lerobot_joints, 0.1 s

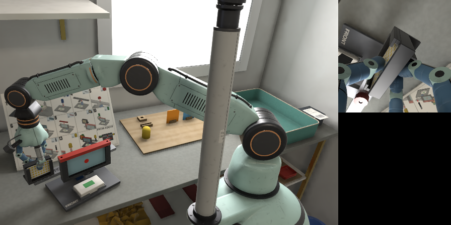R joints -58 59 50 -5 68 44, 354 574 149, 0 -1 -100, 96 28 0, 13, tips 0 -22 146, 7 7 143, -7 7 143. Torso joints 308. Base. Camera -469 579 772, 75 -45 -48, -47 -88 8
{"j1.pos": -57.9, "j2.pos": 59.4, "j3.pos": 50.2, "j4.pos": -5.1, "j5.pos": 68.0, "j6.pos": 43.7, "grip.pos": 9, "thumb_x.pos": 0.0, "thumb_y.pos": -22.5, "thumb_z.pos": 146.4, "index_x.pos": 7.5, "index_y.pos": 7.4, "index_z.pos": 142.8, "middle_x.pos": -7.5, "middle_y.pos": 7.3, "middle_z.pos": 142.8, "t1.pos": 308.3, "forward.pos": 0.0, "left.pos": 0.0, "turn_left.pos": 0.0}

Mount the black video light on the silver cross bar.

{"j1.pos": -57.9, "j2.pos": 59.4, "j3.pos": 50.4, "j4.pos": -5.2, "j5.pos": 67.9, "j6.pos": 43.7, "grip.pos": 14, "thumb_x.pos": 0.0, "thumb_y.pos": -27.5, "thumb_z.pos": 145.3, "index_x.pos": 12.5, "index_y.pos": 9.4, "index_z.pos": 142.8, "middle_x.pos": -12.5, "middle_y.pos": 9.3, "middle_z.pos": 142.8, "t1.pos": 308.3, "forward.pos": 0.0, "left.pos": 0.0, "turn_left.pos": 0.0}
